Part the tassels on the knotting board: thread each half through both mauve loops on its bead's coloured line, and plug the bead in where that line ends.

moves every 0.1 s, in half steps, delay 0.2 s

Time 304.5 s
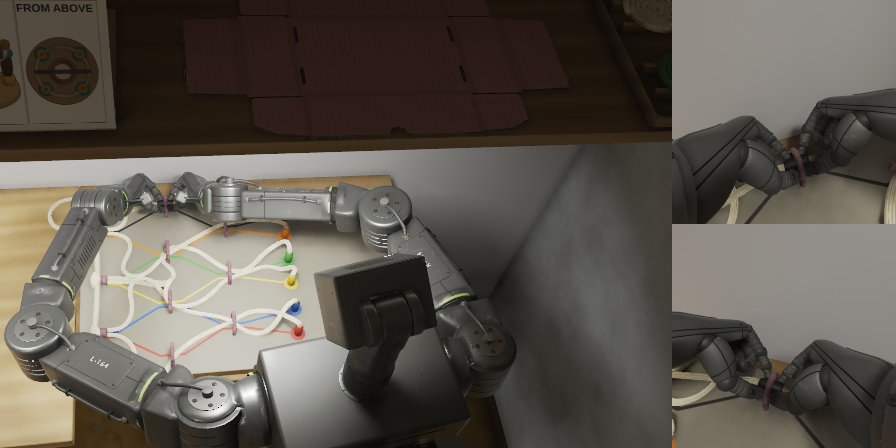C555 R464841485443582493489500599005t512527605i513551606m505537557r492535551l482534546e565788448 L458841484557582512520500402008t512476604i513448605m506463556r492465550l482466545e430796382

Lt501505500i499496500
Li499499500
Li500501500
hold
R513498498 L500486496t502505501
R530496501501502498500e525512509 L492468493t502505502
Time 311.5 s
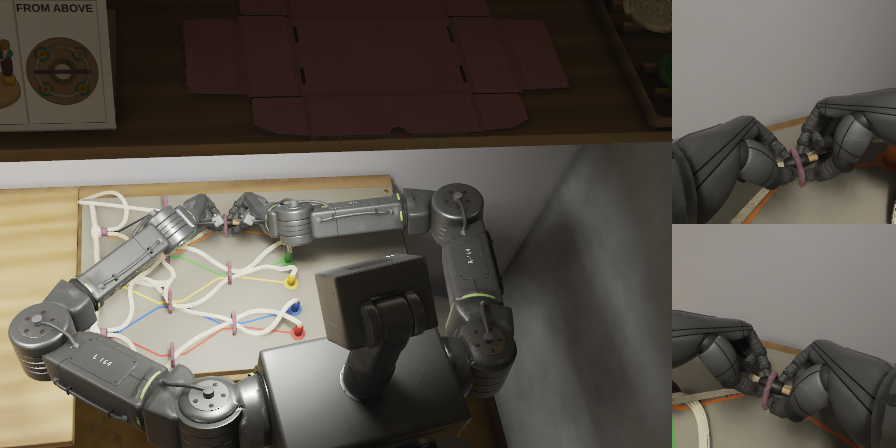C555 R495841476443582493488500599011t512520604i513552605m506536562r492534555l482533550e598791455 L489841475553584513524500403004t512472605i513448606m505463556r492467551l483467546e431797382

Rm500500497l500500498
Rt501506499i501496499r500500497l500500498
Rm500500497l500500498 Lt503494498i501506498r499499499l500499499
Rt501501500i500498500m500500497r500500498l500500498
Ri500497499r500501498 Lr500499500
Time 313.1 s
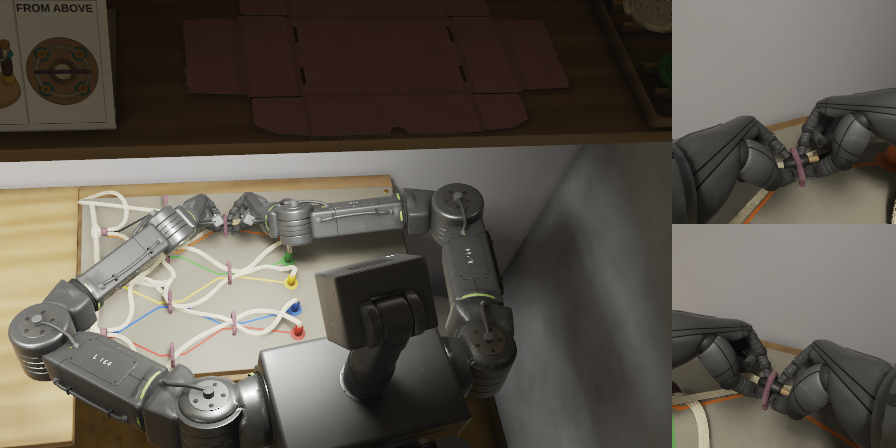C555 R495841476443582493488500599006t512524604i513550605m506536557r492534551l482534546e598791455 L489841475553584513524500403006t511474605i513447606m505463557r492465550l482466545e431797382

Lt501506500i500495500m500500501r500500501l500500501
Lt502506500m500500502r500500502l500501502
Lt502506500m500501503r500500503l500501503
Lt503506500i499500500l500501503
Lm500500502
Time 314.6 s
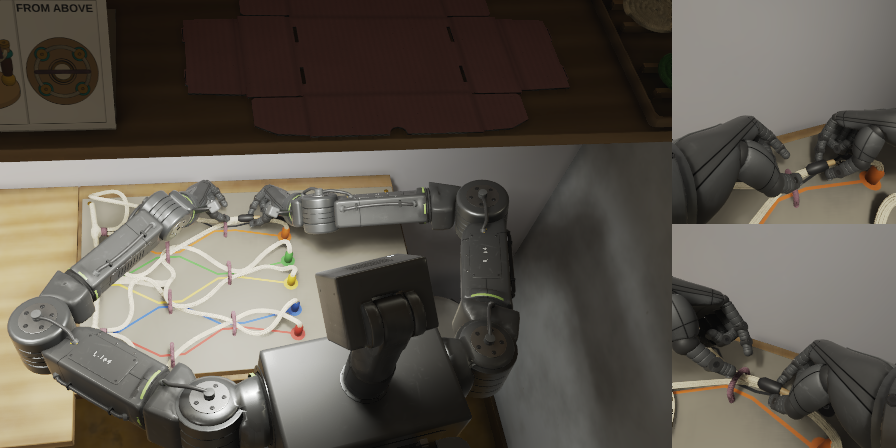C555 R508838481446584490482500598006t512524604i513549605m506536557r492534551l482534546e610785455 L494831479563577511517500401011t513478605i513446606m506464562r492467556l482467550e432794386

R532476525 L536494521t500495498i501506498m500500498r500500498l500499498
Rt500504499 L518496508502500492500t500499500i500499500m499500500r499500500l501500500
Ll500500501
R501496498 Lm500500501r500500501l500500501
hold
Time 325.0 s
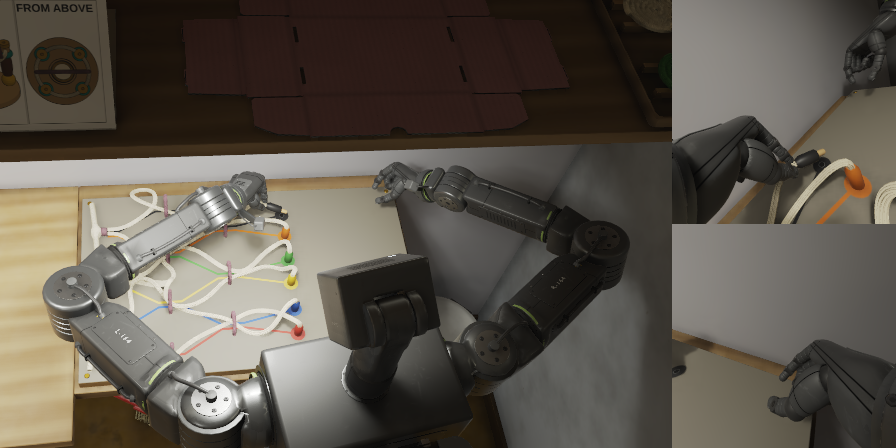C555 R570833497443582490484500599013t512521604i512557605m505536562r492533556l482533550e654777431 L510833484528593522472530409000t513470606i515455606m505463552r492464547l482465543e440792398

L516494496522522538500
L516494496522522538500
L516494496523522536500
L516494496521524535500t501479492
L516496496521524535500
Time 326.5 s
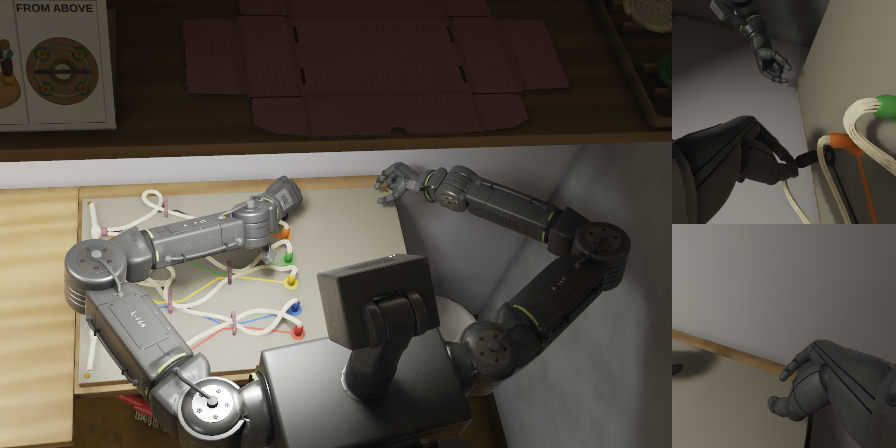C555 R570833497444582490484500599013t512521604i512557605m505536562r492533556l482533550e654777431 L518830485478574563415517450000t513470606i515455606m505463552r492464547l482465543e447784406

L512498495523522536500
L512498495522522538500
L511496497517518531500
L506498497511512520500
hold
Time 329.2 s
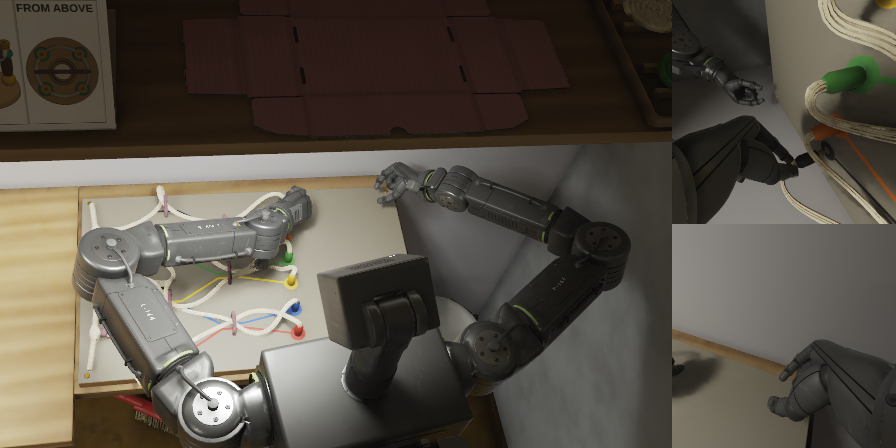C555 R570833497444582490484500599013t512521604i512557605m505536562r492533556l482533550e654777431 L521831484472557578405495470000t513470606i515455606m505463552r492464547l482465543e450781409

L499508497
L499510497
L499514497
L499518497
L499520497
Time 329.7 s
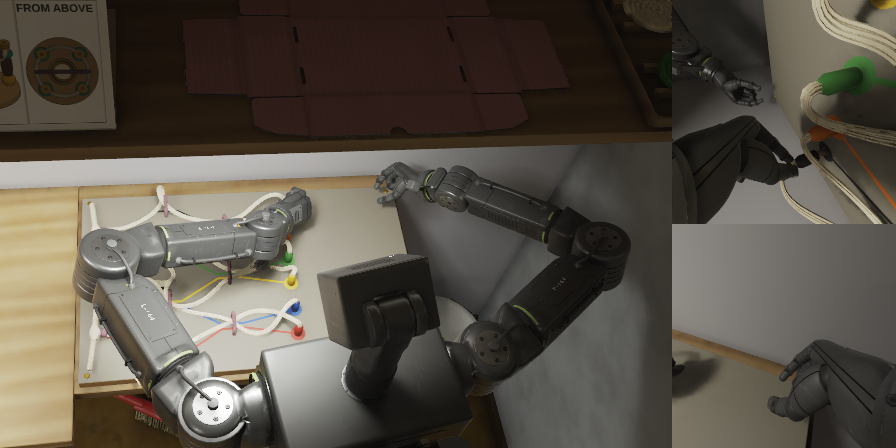C555 R570833497444582490484500599013t512521604i512557605m505536562r492533556l482533550e654777431 L521833484472557578405495470000t513470606i515455606m505463552r492464547l482465543e450782409

L498522499
R498500499 L498520499
Lt501482494i502517494
Lt501486496i502512496m500500502r500500501l500500501
Lm500500503r500501502l500501502
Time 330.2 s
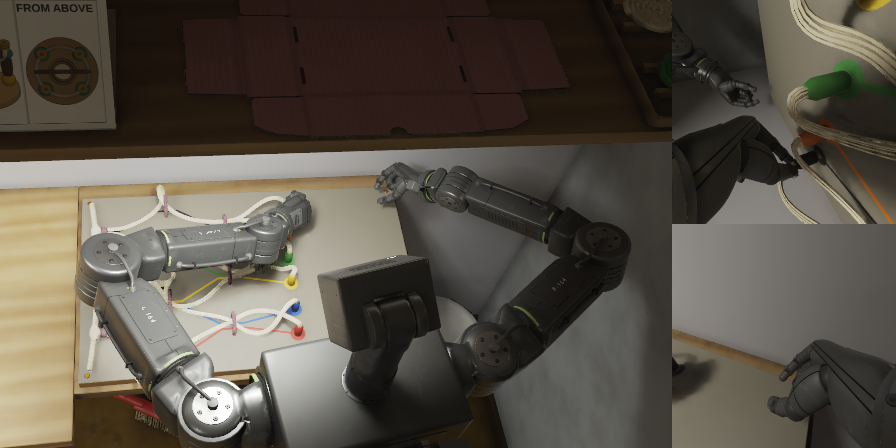C555 R570833497444582491484500599013t512521604i512557605m505536562r492533556l482533550e654777431 L522835484472556578405495470000t511470606i515455606m505463552r492464547l482465543e450785409

Li500511496m500500503r500501503
Lm500500502l501501502
Lm500500502
L497500498t506490497i501508497m500501502r500501501
L499492497t505499499i499498500m500501504r500500502l500500501e504484505
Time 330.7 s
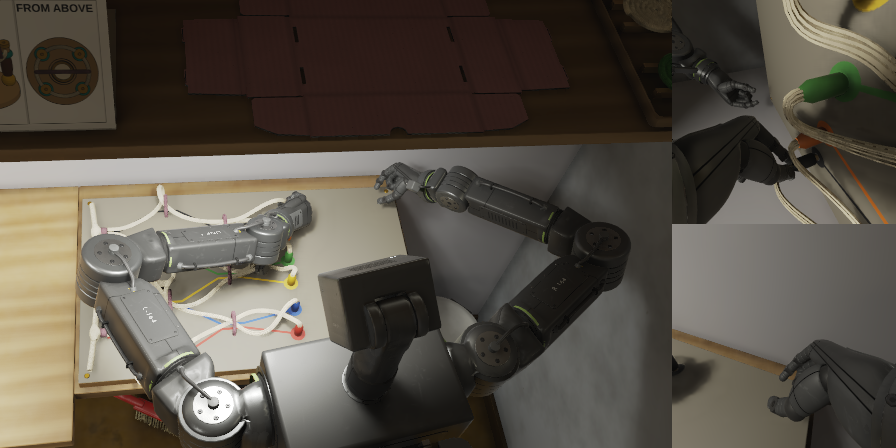C555 R570833497444582490484500599013t512521604i512557605m505536562r492533556l482533550e654777431 L522836484472556578405495470000t508470605i514456606m505463556r492465550l482466545e450785409

L502484492497500501500t505507499i499489500m500500505r500499503e502480504
L506478481497498498500t504507499i498486500m500500505r500500503l500500501e502476504
L508474477491492492500t502507499i499488498l500500501e502474504
L509472480481484485500i499494499m500500501l500500501e506474506
L509472489472476480500r500500501l500500501
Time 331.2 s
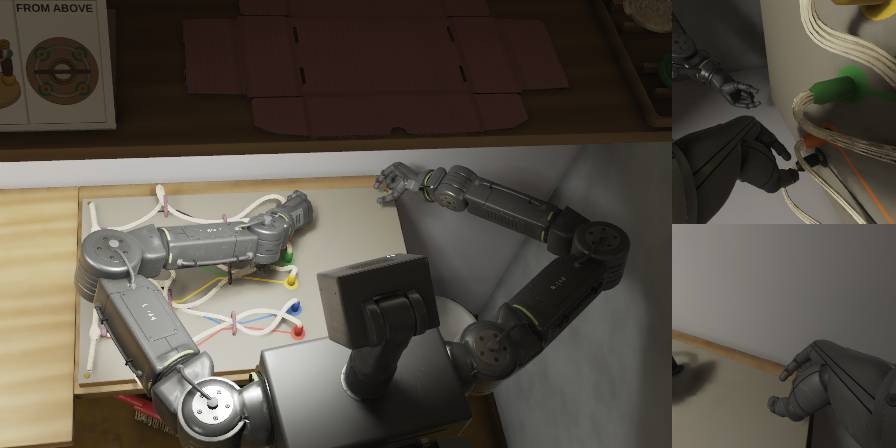C555 R570833497444582490484500599013t512521604i512557605m505536562r492533556l482533550e654778431 L523833482472558576405496468010t512477604i513445605m505463563r492465554l482466547e450782409

L506474497467474477500l500500501
L503478502467472474500l500500501
L502478504467472474500r500501501l500500501
L502478504467472474500l500500501
L502480504467472474500
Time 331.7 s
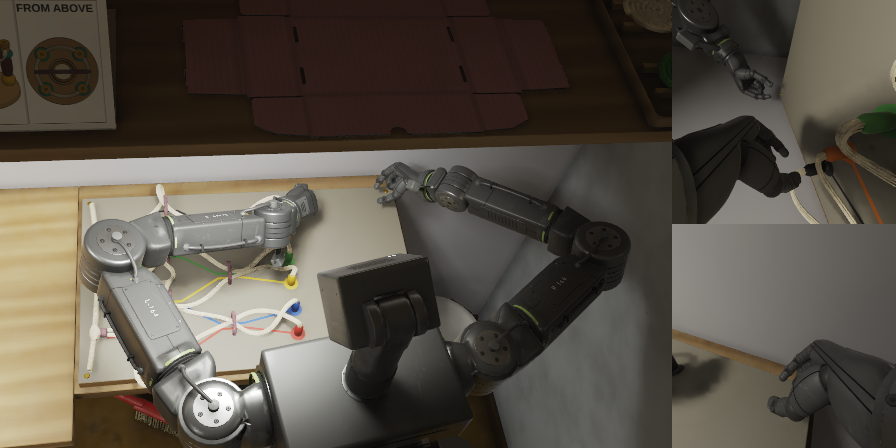C555 R570833497444582490484500599013t512521604i512557605m505536562r492533556l482533550e654777431 L524829481471577557412502452013t513479604i512443605m505463563r492465555l482466548e452777411

L502480504468470475500l501501501
L502482504469470473500
L501484505469468473500
L500488504472468472500
L501490503475468472500
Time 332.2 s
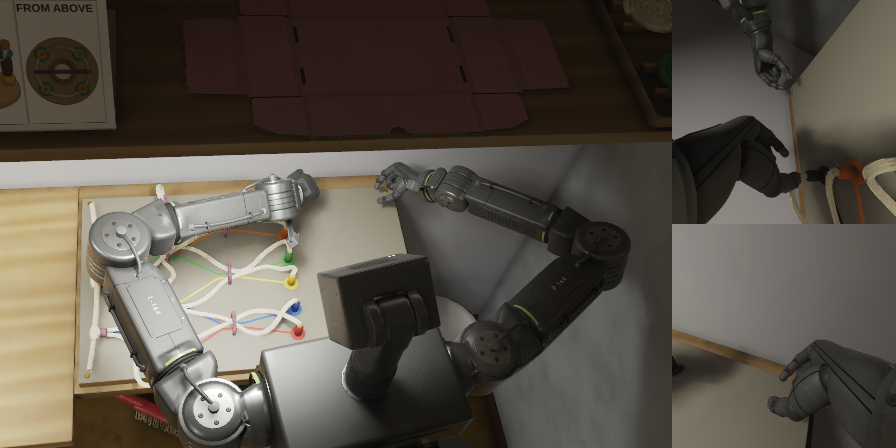C555 R570833497444582490484500599013t512521604i512557605m505536562r492533556l482533550e654777431 L525826482478592532425505434013t513479604i512443605m505463563r492466555l482467550e455774413

L501494503475466472500
L500496504477466471500e505504503
L500500504479464472500
L498502503481462473500
L499504502484460472500
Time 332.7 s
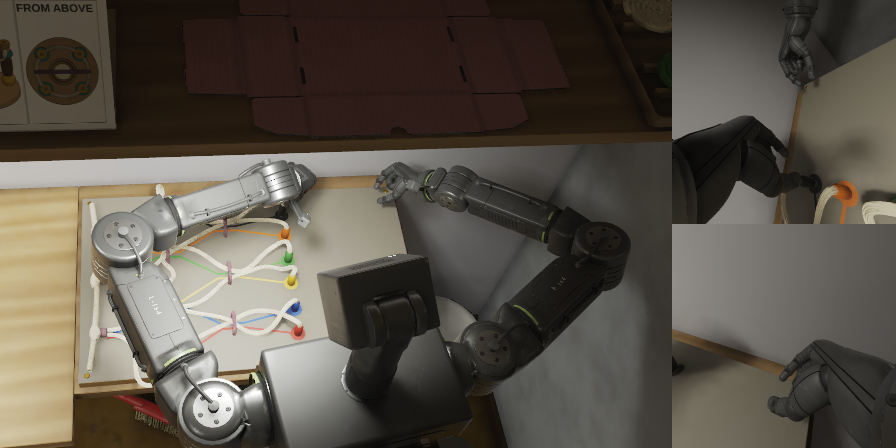C555 R570833497444582490484500599013t512521604i512557605m505536562r492533556l482533550e654778431 L526826483494599510446505416013t513479604i512443605m505463563r492466555l482467550e456775413

L499508502485460473500
L500512500490458473500
L500514500492458474500
L498516499493458475500
L498518499493456475500
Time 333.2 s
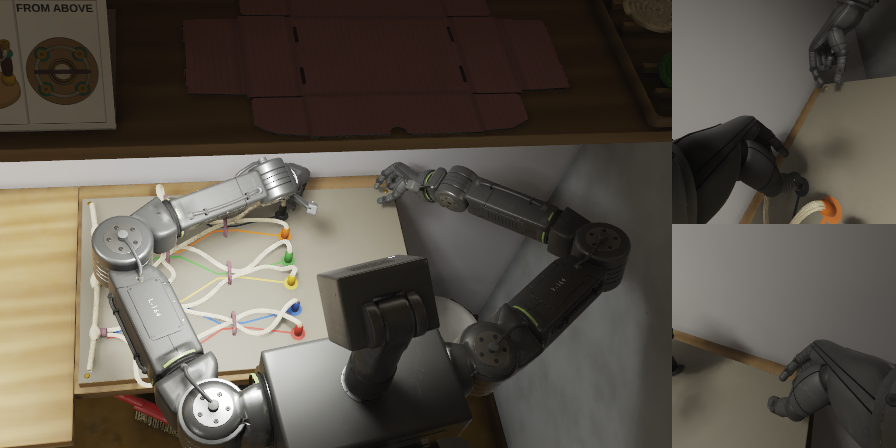C555 R570833497444582490484500599013t512521604i512557605m505536562r492533556l482533550e655778431 L526827483509600502470504405013t513479604i512443605m505463563r492466555l482467550e456779413

L498518499494456474500
L498520499494456474500
L500524500494456474500
L501530498494462478500
L499536497496468484500
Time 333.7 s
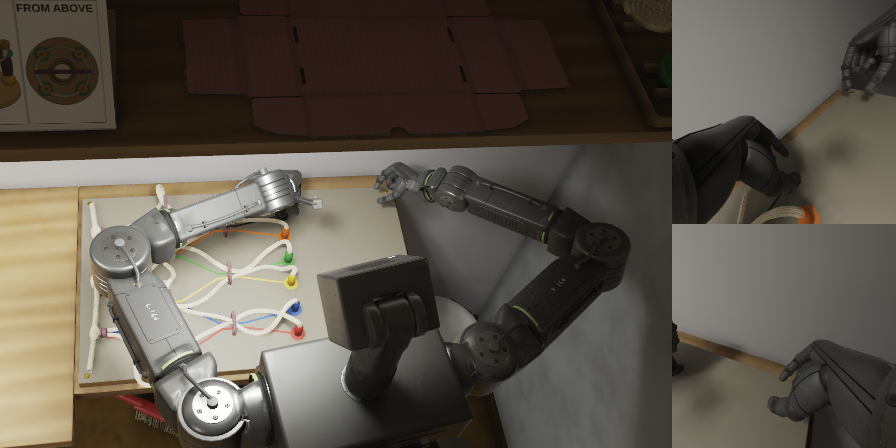C555 R570833497444582490484500599013t512521604i512557605m505536562r492533556l482533550e654778431 L527831483527596503501502400013t513479604i512443605m505463563r492466555l482467550e455786412

L499536497497480489500
L499536497e505520499
L499534497
L499528497
L499528497
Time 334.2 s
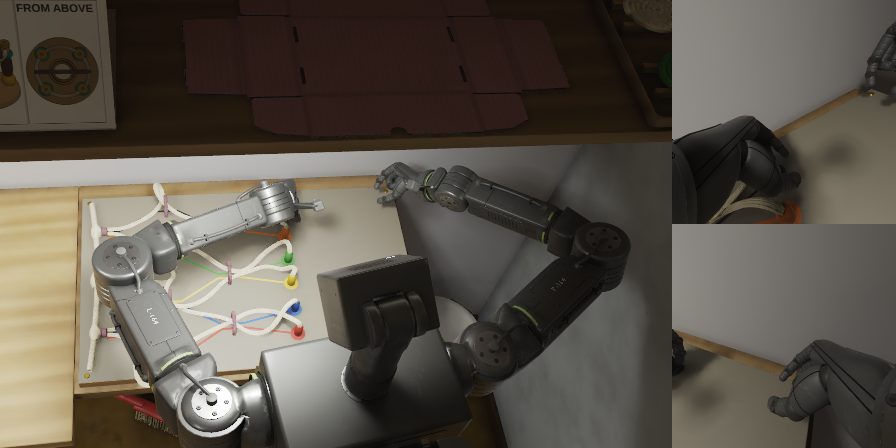C555 R570833497444582490484500599013t512521604i512557605m505536562r492533556l482533550e654777431 L527838484534594505516500401013t513479604i512443605m505463562r492466555l482467550e456791412

L499530497
L499532497
L498534499r499500502
L498532499m499500502
hold
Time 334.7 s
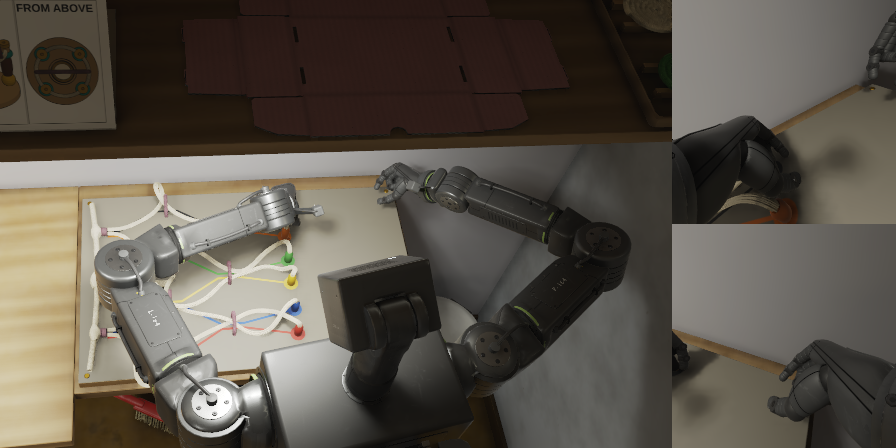C555 R570833497444582491484500599013t512521604i512557605m505536562r492533556l482533550e654777431 L527842483533594506516501401013t513479604i512443605m505464561r492467554l482467550e456793412

L501522498m499499503r500499503
Lm500499503
Lr500499503
hold
R498494499t500495500i500505500 L501514498m500499503r500499503
R500476491t500489500i500511500 L501496498r500499504
R503452483t500487500i500512500 L499470497m500499503
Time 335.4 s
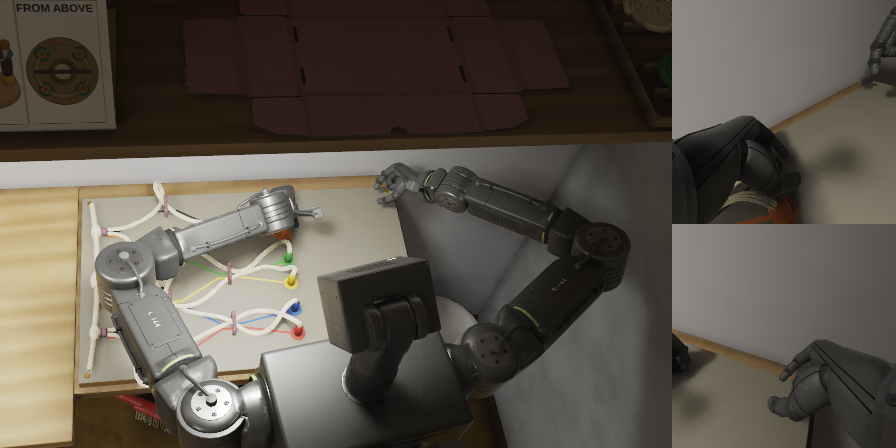C555 R570833496444582491484500599013t512521604i512557605m505536562r492533556l482533550e654777431 L527842483532594507516501401013t513479604i513443605m505464561r492467554l482468550e456793412

R504424472 L499438495e488464500
R504404465 L496408486t500505500i500495500r500499503e484446500
R503394458e522476469 L492388470t500511500i500489500r500499501
R504396456t501500500 L487386454t500512500i500488500m500500498r500500499
R503408463 L484392440
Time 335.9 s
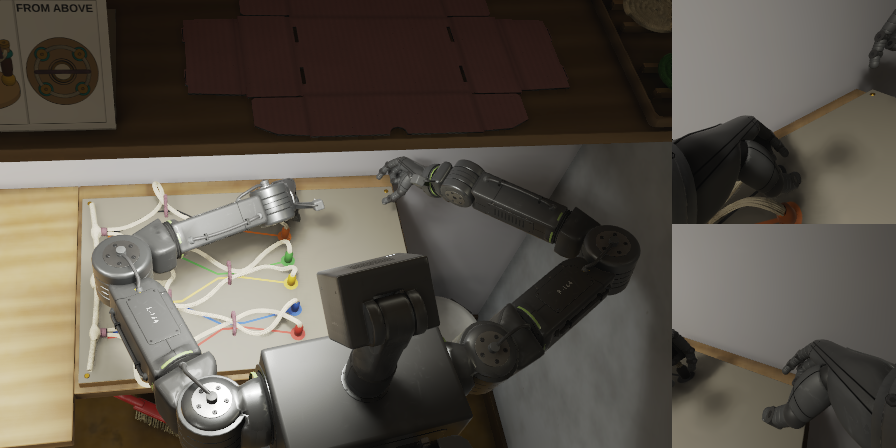C555 R571821493444582491484500599032t512508604i512570605m505536562r492533556l482533550e659775426 L527833483533594505516500401017t513481604i513440605m505463565r492466558l482468550e454786412

R502430471 L483400433r500500498
R500458484 L483404426500500500500r500500498e462442469
L485410425e465432468
L486424432e471432470
L490442446e480440475
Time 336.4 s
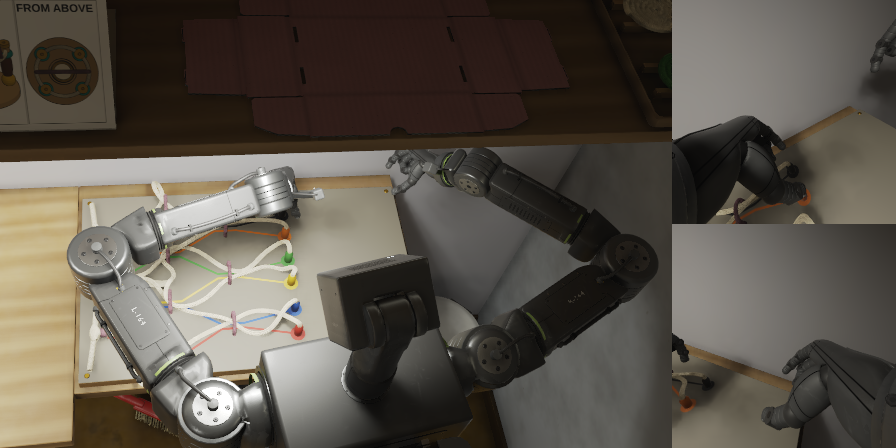C555 R572806487444582491484500599032t513508604i512570605m505536562r492533556l482533550e661773422 L524810469534594506516500401032t513492604i512430605m505463563r492466556l482468550e446775406

L492468466e489458482
R499500497 L497484482e496476491
Le499492497
hold
hold
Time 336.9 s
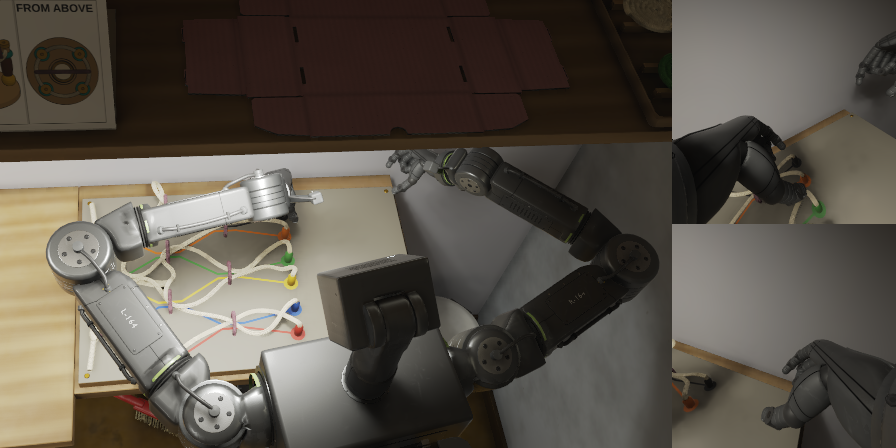C555 R572806487444582490484500599032t513508604i512570605m505536562r492533556l482533550e661772423 L523802463534594506516500401033t513492604i512430605m505463563r492466556l482468550e444766403

hold
hold
hold
hold
hold
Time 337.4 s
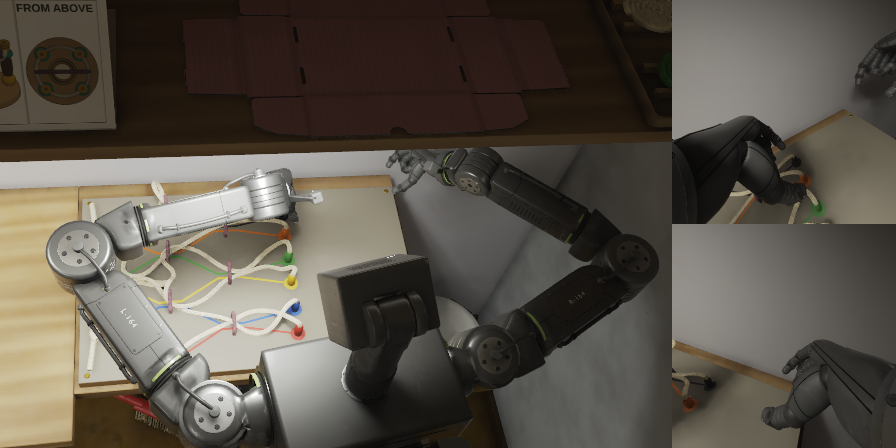C555 R572806487444582490484500599032t513508604i512570605m505536562r492533556l482533550e661772422 L523802463534594505516500401033t513492604i512430605m505463563r492466556l482468550e444766403

hold
hold
hold
hold
hold
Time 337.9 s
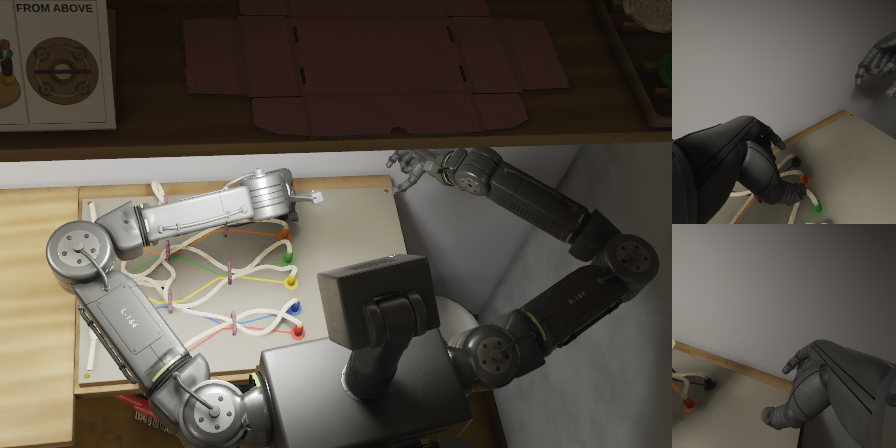C555 R572806487444582490484500599032t513508604i512570605m505536562r492533556l482533550e661772422 L523802463534594505516500401033t513492604i512430605m505463563r492466556l482468550e444766403

done
